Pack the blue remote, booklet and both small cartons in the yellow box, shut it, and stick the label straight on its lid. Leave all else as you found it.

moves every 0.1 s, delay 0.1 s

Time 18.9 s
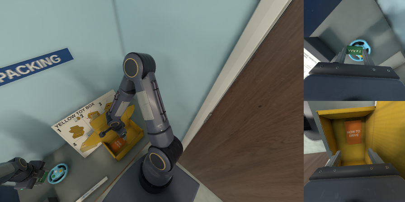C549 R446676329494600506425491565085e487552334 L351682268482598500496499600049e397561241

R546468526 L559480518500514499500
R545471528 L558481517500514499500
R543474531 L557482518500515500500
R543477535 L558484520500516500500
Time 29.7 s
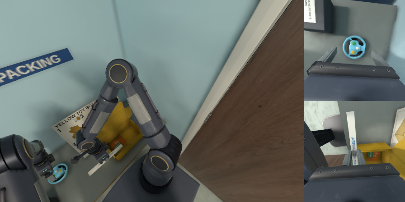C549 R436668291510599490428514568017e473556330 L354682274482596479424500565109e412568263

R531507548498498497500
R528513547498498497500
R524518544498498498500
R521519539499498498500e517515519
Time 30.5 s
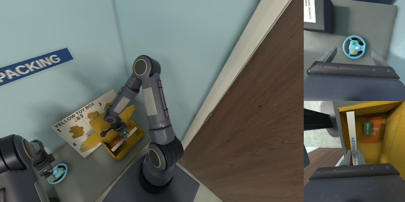C549 R454678322516598486426521564017e493561346 L354682274482596479424500565109e412568263

hold
hold
R499507498 L504507503
R498515498 L508517507500501500500
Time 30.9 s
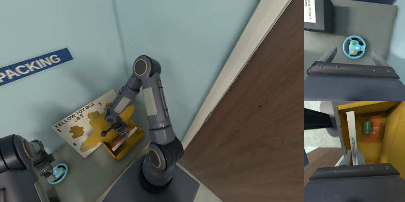C549 R454679322516598487426521564017e493562346 L354682274482596479424500565109e412568263

R499525498 L512528513
R500530499 L513533514500501500500
R500533499 L510535510501501500500
R500532499 L503531502501501500500
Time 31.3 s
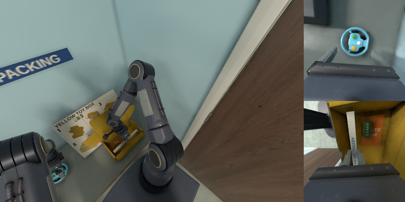C549 R453690322516598486426521564017e487568348 L358694279482596479425500567109e413575268

R500528498 L494522492
R500522499500500500513 L488512486500500500487
R500516499 L486506484
R501511499 L488503486
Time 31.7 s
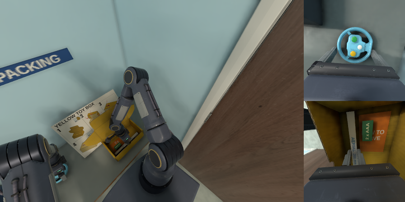C549 R453701322516598486426521564017e480576351 L355703276482596479425500567109e409582270

L493500490
hold
L500500498500500500492
hold
R500500500
hold
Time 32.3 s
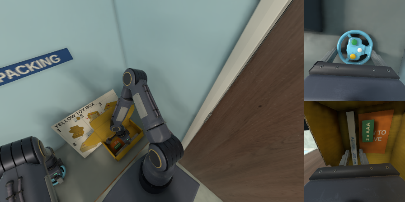C549 R453703322516598486426521564030e478578351 L353703273482596479425500567104e406583268

hold
R500500499
R500499499 L500499499
R500491499 L500491499
R500480499 L503481499501502500500
R501466499 L514469500501506500500
R503457499 L527463501500511500500
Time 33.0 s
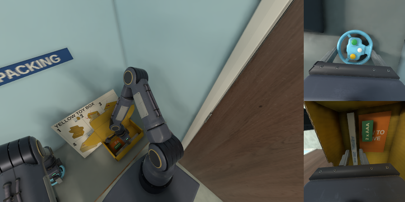C549 R453699322516598486426521564030e480576350 L353700273482596480426500567104e407580267

R507448502e536465490 L540461503500516501500
R514446507500500500500e544465488 L548465503500519500500
R524448515 L552469505499522500500
R532452523 L555471508499524500500
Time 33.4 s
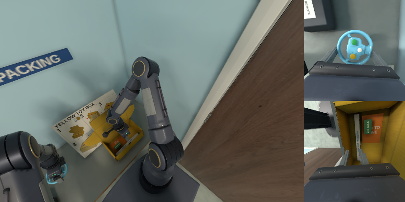C549 R456679323515598486426521564030e494562346 L367685274477596485442499581104e420563263

R537461532 L556476511500525500500
R538469540 L557481514500526500500
R538475546 L557487519500527500500
R537480547 L556491524500527500500
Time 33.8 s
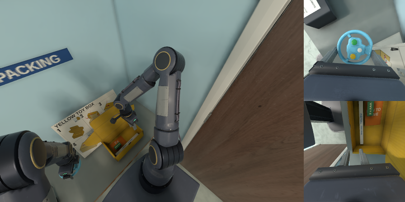C549 R469663336515598486426520564030e515549337 L391675279473596494475499597104e438551258

R535484545 L554496529500528499500
R533486540 L554500534500528499500
R526489528 L550503538500527500500
R518491519 L548504542500526500500
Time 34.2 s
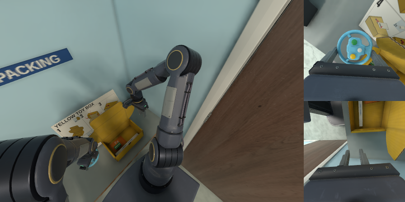C549 R483656355515598486426521564030e524546331 L413673291473596504514500599104e450548256

R509495509 L544505545500524500500e509511512
R503497502 L541504548501523500500e504513514
L538503550501521499500e504516516
R500499498 L536503550500518499500e504518518
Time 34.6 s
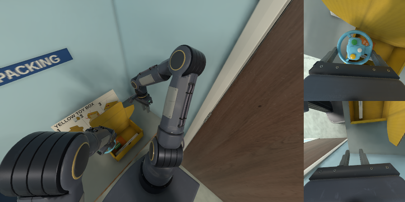C549 R488653360516598486426521564030e526546330 L431675310475596513548500587104e456553261

L533503548500513500500e505521519
L529502544501507500500
L523501534501503500500
L514500522
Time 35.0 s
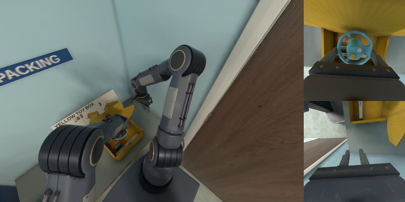C549 R488653360516598486426521564030e526546330 L445676331479596517564501577104e458561268

L507499511
L502499503
L500499499
hold
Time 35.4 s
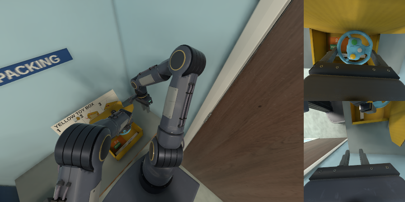C549 R488653360516598486426521564030e526546330 L449677337479596518565500576104e460565271

hold
hold
L500499498
L499499498
L499499498
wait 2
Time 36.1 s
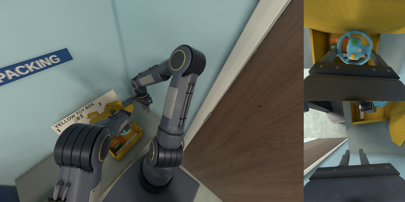C549 R488653360516598486426521564030e526546330 L449677337479596518565500576104e460565271

L502507498
L504515498500499500500
L504525498
L502531498
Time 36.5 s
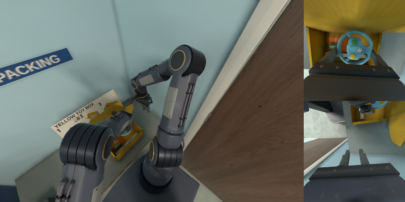C549 R488653360516598486426521564030e526546330 L450681337479596517564500577104e461566272

L500534499
L500534499
L500530499
L501524499501500499510
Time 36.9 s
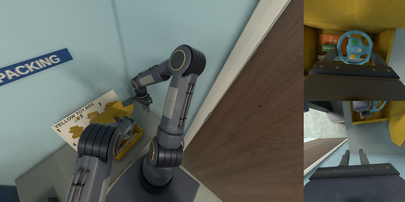C549 R488653360516598486426521564030e526546330 L450695337479596517564500577104e463576277

L501517499
L500512498
hold
hold
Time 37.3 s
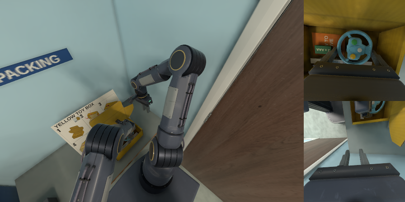C549 R488653360516598486426521564030e526546330 L450702337480596518564499577110e463582280

L500499499
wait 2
R495495501499500502500 L500490499
R488490504498500505497 L500478499
R478483507497501509500 L501464499
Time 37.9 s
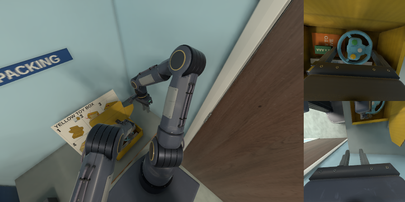C549 R487653361515598486426521564030e526546330 L450701337479596518564499577110e463581280

R470479509495501513500 L499455496500501501477
R460478513493501518500 L492451488503506501500
R453481516492501521500 L482455477506513501460
R454489518493501519500e501521526 L472462466510521501500
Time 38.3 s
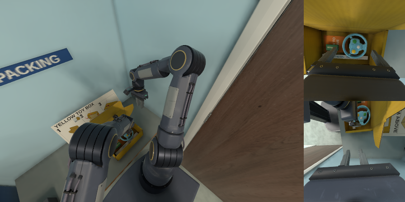C549 R475645365497598479424512563027e526547332 L449684335479596520567499574110e461568273

R462498518494501515500 L466470459513528501460
R475506515496501509500 L467476457515531501466
R485508511499501505500 L468478457515532501467
R493506505 L469479459515532501500
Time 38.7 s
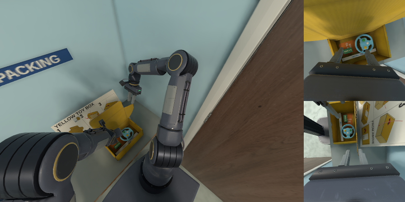C549 R460644372477592470423501564027e525556342 L436671320490590543589489544062e448549257

L469480461515532501480e431489459
R500499499500500500500 L469483464515531501500e430497456
L470485466514530502497e437502456
L466487470514529502500e454506466
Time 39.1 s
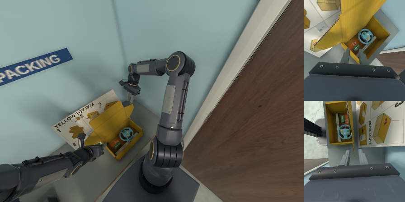C549 R458645374475592470423500564027e525557344 L424662304512578561599486497027e422544240

L461489472514529501500e465510479
L457492482512528501500
L455495499512527501500
L463497514509522501500
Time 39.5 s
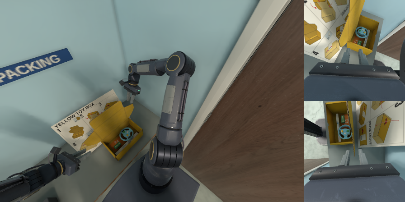C549 R458645374475592470423500564027e525557344 L408658294537566565590494456026e406547230

R501500499 L479498520506514500500
L492497517504508500500
L499498508
hold
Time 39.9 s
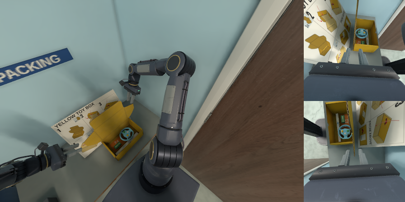C549 R458645374475592470423500564027e525557344 L398657300552560561577499436026e399555236

hold
hold
R499499499 L499499500
R498499499 L498499500 B499499500
R498499500 L498500500 B497499500
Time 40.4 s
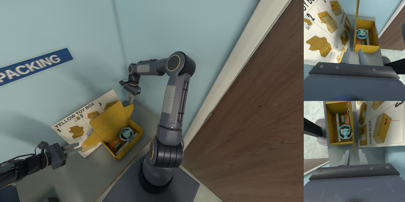C549 R458645374475592470423500564027e525557344 L397657301552560561577500436026e399556236

R497499501 L497500501 B495499501
R496499501 L496499502 B494498501
R495499501 L493499502 B493497501
R495500502 L493500503 B493497501
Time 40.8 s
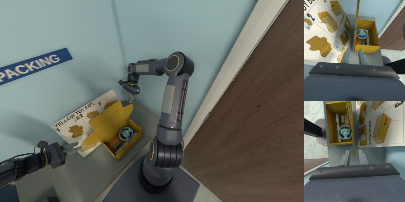C549 R457645375475592470423500564027e524558345 L396657302552560561577500436026e398556237

R493499503 L492499503 B492498502
R491499503500501500500 L491499503 B490497502
R491499503 L490499504500501500500 B489496502
R492499503 L491499505 B488496502
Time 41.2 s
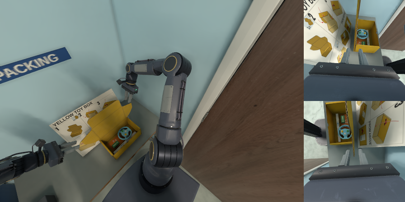C549 R453645377475592470424500565027e523560347 L392657304552560561577499436026e398559238

R490499504 L489499506 B487496502
R489499504 L488500505 B486496502
R489499504 L488500505 B486495502
R488499505500501500500 L487499506501501500500 B485495502
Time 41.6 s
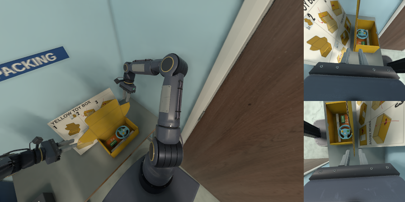C549 R450645378475592470424500565027e520562348 L388657306552560561576499435026e396560240

R488499506 L486498507 B485495503
R487499505 L486500507 B485495503
R486499505501501500500 L485500506 B484495503
R487499506 L485500507 B483494503
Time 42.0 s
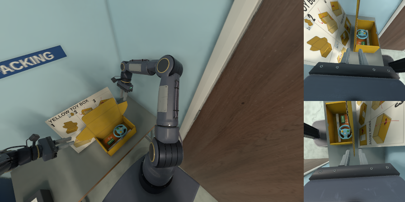C549 R443645381474592470424500565027e515565351 L381657310553560560575500434026e394565242

R488499506 L486499507 B483494503
R487499506 L485499508500501501500 B483494503
R486500506 L485499507 B483495502
R486499506500501500500 L485499507 B483495502
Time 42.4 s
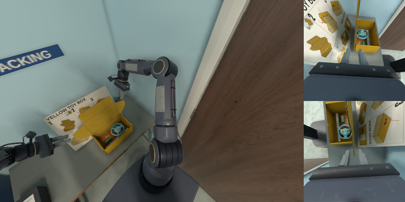C549 R438645384474592471425500566027e511568353 L375657313553560560575500433026e392569244

R486499506 L485500507 B483494503
R487498506 L486499507 B484494503
R487499506 L487499507500501500500 B484495503
R488500505 L487499507 B484495503
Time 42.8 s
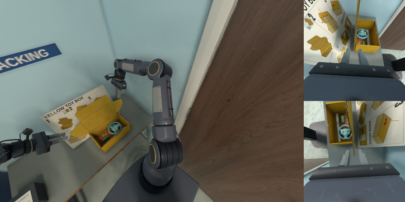C549 R433645387474592470425500566027e506571355 L369657316553560560575500433026e390573246

R488499504500501501500 L487499506 B484495503
R489499505 L487499506 B485495502
R490499505501501500500 L488499506 B486496502
R489499505 L489500506 B487496502
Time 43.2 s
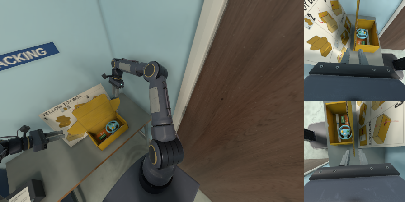C549 R428645389473592470426500567027e501574356 L364657319554560559574500433026e388579248

R490499504 L489500505 B488496502
R491499504 L490499505500501500500 B489496502
R492499503500501500500 L492498505 B490496502
R493499502 L493500504 B490497502
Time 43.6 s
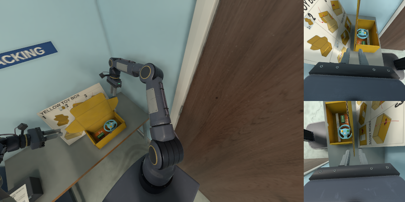C549 R424645392474592471426500567027e497577357 L359657322554560559573500432026e386585249

R494499502 L494499503 B491497501
R495499501 L494499502501500500500 B493498501
R496499502 L495499502 B494498501
R496499501 L496500501 B495498501
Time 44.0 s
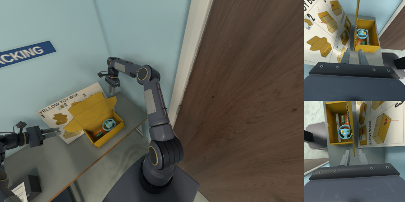C549 R421645393473592471427500568027e493579357 L356656324554560558573500432026e384589250

R497499500 L498499500 B496499501
L499498500
hold
hold
